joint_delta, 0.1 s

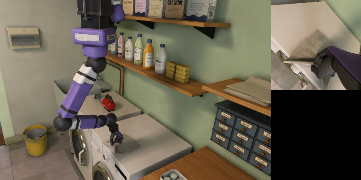R joints 33 -41 122 -2 -65 0, 126 -57 37, -31 18 -93, 81 -47 -35, 0, tips 20 44 120, 25 55 120, 6 37 87, -8 31 78, -18 32 71. Torso joints 467. Base. Camera -985 -503 937, 90 25 -37, 28 -96 5

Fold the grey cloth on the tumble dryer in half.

R489578477500348512500t501515493i495485493m500500500r500500500l500501500
